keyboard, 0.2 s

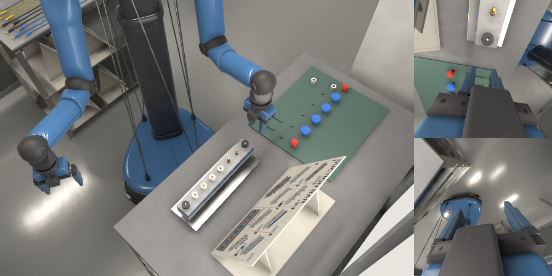R -500 1063 516, 0 100 0, -96 0 -27, 94. L 132 1073 736, -1 100 -1, -74 0 67, 33. Base. Camera 1207, -3 84 54, 100 4 0

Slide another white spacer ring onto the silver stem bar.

L> d30 w35
